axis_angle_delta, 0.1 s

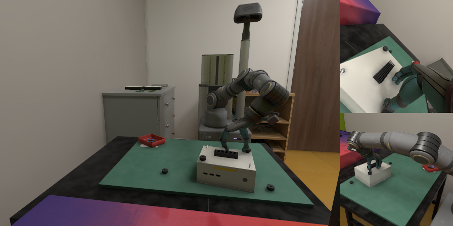R 563 36 760, 0 0 -100, -12 -99 0, 41, tips 10 8 104, 20 61 105, 6 62 105. Base. Camera 1182 -65 1010, -96 -19 -21, -20 98 0

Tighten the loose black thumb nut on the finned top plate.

position: 0.0 0.2 -0.1; rotation: -0.12 0.00 0.99 0.9; gripper: 4.9; thumb: -0.1 -0.7 -0.1; index: 0.0 0.0 0.0; middle: 0.0 0.0 0.0
base: 0.0 0.0 0.0
